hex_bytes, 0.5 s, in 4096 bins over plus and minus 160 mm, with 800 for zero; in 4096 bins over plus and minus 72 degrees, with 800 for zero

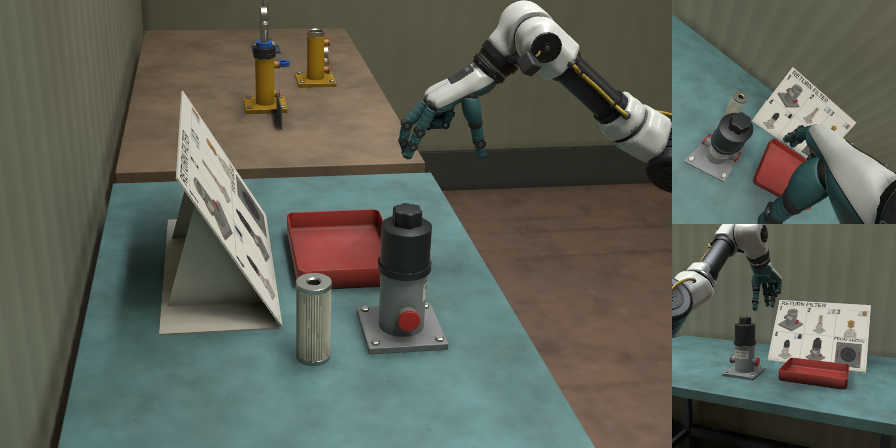R 180 516 1358, -5 100 1, -100 -5 -8, 96, tips 15 -12 123, 23 106 124, 6 106 125, -10 40 66, -22 39 60. Base. Camera 783, 1 43 90, 100 -2 0

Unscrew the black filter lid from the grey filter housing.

B22AA879882D81C684000800800800800800800800800800800800800800800800800800800
